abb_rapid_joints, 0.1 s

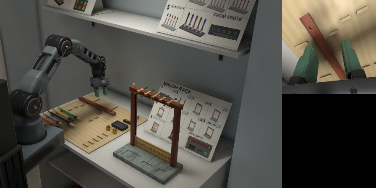R joints 5 43 83 -10 58 124, 577 -72 147, -8 -14 -99, -83 56 -1, 40. Torso joints 496. Base. Camera -915 -1003 986, 82 37 -43, 42 -91 2
MoveAbsJ [4.9,43.4,83.1,-9.8,57.7,124.4], vmax, fine, tool0;
g_MoveTo 39.9;
Set_torso [496.3];
Set_base [0.0,0.0,0.0];

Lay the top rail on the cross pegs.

MoveAbsJ [1.4,51.0,75.1,-9.6,57.6,120.2], vmax, fine, tool0;
